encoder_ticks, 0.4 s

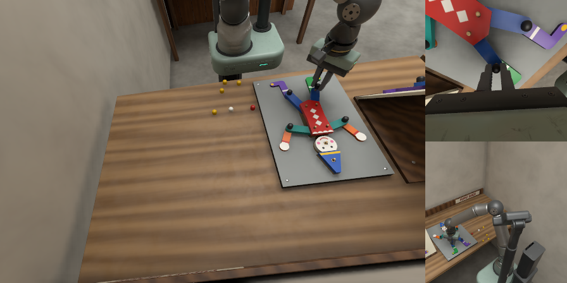R joints 5 19 39 116 -16 50 -86, 423 205 57, 0 0 -100, -78 -63 0, 15. Torso joints 382. Camera 853 -127 517, -51 -3 -86, 10 99 -9
2105,2265,2491,3363,1870,2623,1066,15,382

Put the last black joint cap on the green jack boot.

2099,2276,2486,3370,1859,2607,1074,0,382
